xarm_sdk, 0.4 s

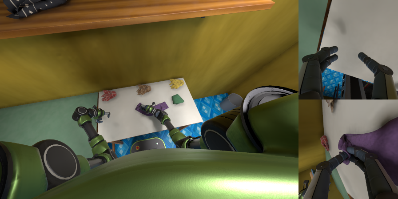R 480 -8 37, 54 61 -59, -39 -44 -81, 0, tips 0 -9 146, 12 5 147, -12 5 146. L 408 319 106, -1 0 -100, 36 -93 0, 50, tips 0 34 145, 12 -33 146, -12 -33 146. Base. Head -11 63. Camera 94 -11 945, 45 -9 -89, -19 -98 0
right.set_servo_cartesian([479.7, -7.9, 37.0, -126.0, 0.3, -41.7])
right.set_gripper_position(0)
right.move_thumb(0.0, -8.6, 145.5)
right.move_index(11.5, 4.7, 146.7)
right.move_middle(-11.5, 4.7, 145.9)
left.set_servo_cartesian([407.5, 319.3, 105.9, 179.9, 0.3, 20.8])
left.set_gripper_position(334)
left.move_thumb(0.0, 33.7, 145.4)
left.move_index(11.5, -33.0, 146.2)
left.move_middle(-11.5, -32.9, 146.4)
base.move(0.0, 0.0, 0.0)
head.move(-11.0, 62.9)

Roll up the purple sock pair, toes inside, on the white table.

right.set_servo_cartesian([474.8, -12.4, 35.9, -125.8, -0.1, -41.7])
right.move_thumb(0.0, 16.9, 131.3)
right.move_index(11.5, -14.3, 136.9)
right.move_middle(-11.5, -13.2, 136.6)
left.set_servo_cartesian([407.3, 319.6, 105.9, 179.9, 0.4, 20.8])
left.set_gripper_position(340)
left.move_thumb(0.0, 34.1, 145.4)
left.move_index(11.5, -33.3, 146.2)
left.move_middle(-11.5, -33.1, 146.4)
head.move(-11.1, 62.9)
